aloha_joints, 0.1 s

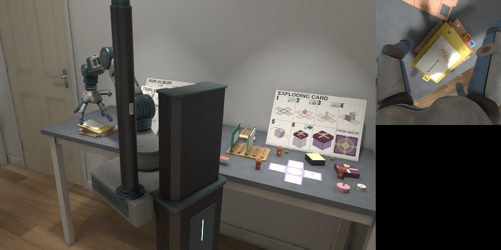R joints 23 -19 37 78 -2 62 -113, 685 -89 81, 5 1 -100, -36 93 0, 149, tips 0 -84 158, 124 0 139, 0 84 158, -124 0 139. Torso joints 582. Base. Camera -678 553 557, 66 -68 -33, -71 -70 3
[0.396, -0.326, 0.644, 1.366, -0.037, 1.086, -1.975, 0.93, 0.000, -0.084, 0.158, 0.124, 0.000, 0.139, 0.000, 0.084, 0.158, -0.124, 0.000, 0.139, 0.582, 0.000, 0.000, 0.000]

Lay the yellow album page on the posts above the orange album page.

[0.488, -0.405, 0.608, 1.512, -0.105, 0.885, -1.952, 0.84, 0.000, -0.078, 0.158, 0.124, 0.000, 0.138, 0.000, 0.078, 0.158, -0.124, 0.000, 0.138, 0.582, 0.000, 0.000, 0.000]
